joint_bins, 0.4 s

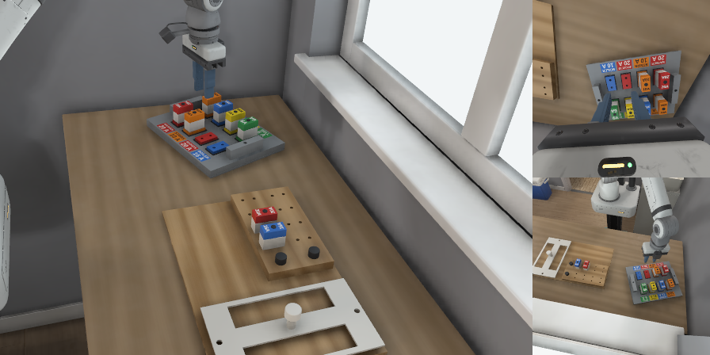R joints -32 42 77 0 60 14, 607 338 174, 2 0 -100, -30 95 0, 35. Torso joints 503. Camera 309 -837 776, 31 76 -57, 94 -32 7

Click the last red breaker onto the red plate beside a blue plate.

157 115 159 128 111 117 82 128
